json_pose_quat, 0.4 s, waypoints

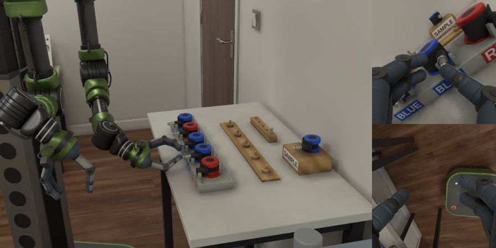R 244 -452 973, 14 1 -99, -99 -9 -14, 62, tips 0 -40 146, 12 39 147, -12 39 146. L 445 -104 906, 97 26 -4, 16 -70 -70, 15, tips 0 16 144, 12 -16 146, -12 -16 147. Base. Camera 651 -1298 1510, -13 91 -39, 99 13 -3
{"right": {"position": [0.244, -0.452, 0.973], "rotation": [0.053, -0.736, 0.673, -0.048], "gripper": 0.062, "thumb": [0.000, -0.040, 0.146], "index": [0.012, 0.039, 0.147], "middle": [-0.012, 0.039, 0.146]}, "left": {"position": [0.445, -0.104, 0.906], "rotation": [0.343, -0.696, 0.184, -0.604], "gripper": 0.015, "thumb": [0.000, 0.016, 0.144], "index": [0.012, -0.016, 0.146], "middle": [-0.012, -0.016, 0.147]}, "base": [0.000, 0.000, 0.000]}

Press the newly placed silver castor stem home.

{"right": {"position": [0.246, -0.451, 0.973], "rotation": [0.052, -0.736, 0.673, -0.048], "index": [0.012, 0.040, 0.147]}, "left": {"position": [0.451, -0.098, 0.904], "rotation": [0.352, -0.694, 0.179, -0.602], "gripper": 0.018, "thumb": [0.000, 0.018, 0.147], "index": [0.012, -0.017, 0.146]}, "base": [0.000, 0.000, 0.001]}
